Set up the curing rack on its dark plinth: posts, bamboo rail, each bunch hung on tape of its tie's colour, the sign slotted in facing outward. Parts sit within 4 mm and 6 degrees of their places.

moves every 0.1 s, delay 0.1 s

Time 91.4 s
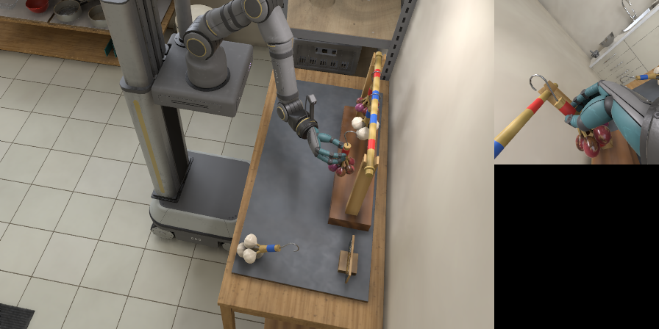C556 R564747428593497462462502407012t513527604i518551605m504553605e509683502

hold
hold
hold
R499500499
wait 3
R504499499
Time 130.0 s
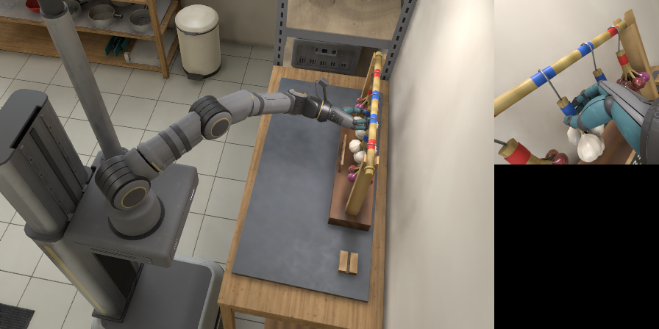C556 R587753466591521536537499407014t513525605i518551606m503552605e476715431

R500499500500506500500
R499499500500506500500
R499499499500506500500
R499499499501505500500
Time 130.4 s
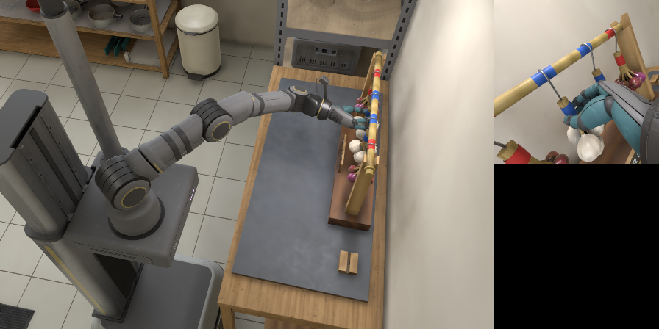C556 R587753466593521532533499405014t513525605i518551606m503552605e476719432

hold
Rt500505499i500496499m500499500
R500499499t500502500i500499500
Rt500499500i500501500m500501500
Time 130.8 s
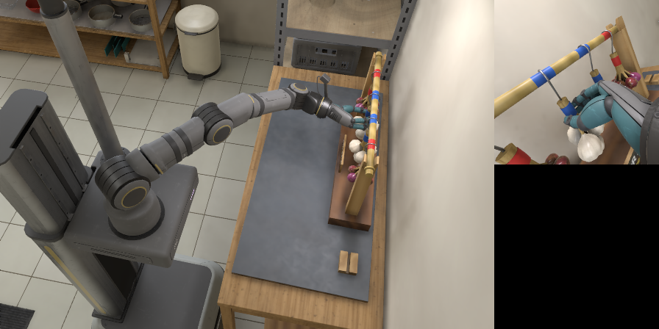C556 R587753466594521527527500404014t513525605i518551606m503552605e476722432

Rt500499500i500501500m500501500
Rt500498500i500502500m500502500
Rt500498500i500503500m500503500
Rt500495500i500507500m500506500
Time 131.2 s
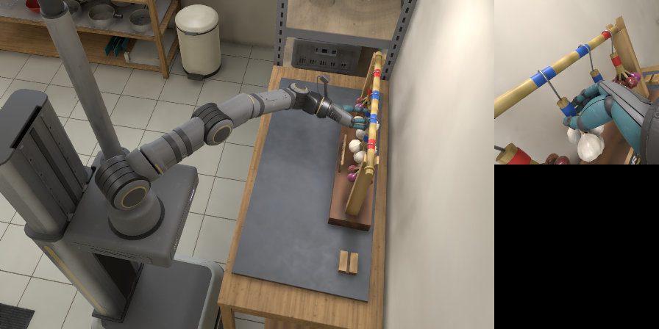C556 R587753466594521527527500404018t513523605i518553606m503554606e476723432

Rt500493500i500509500m500508500
hold
hold
hold
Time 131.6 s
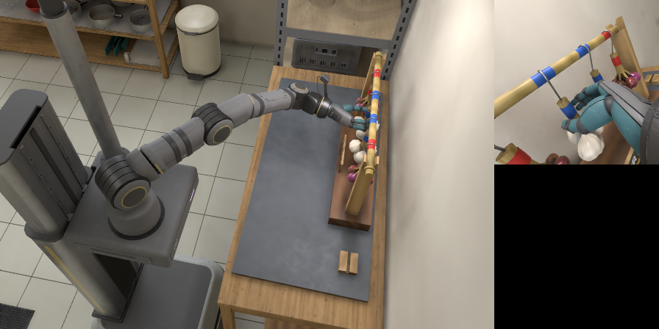C556 R587753466594521527527500404031t512517605i518561606m503561606e476723432

hold
Rt500500499
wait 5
R492498497t500499500i500502499m500502499
R482495494t500498501i500503500m500503500
R468491490t500492501i500508500m500508500e483447505
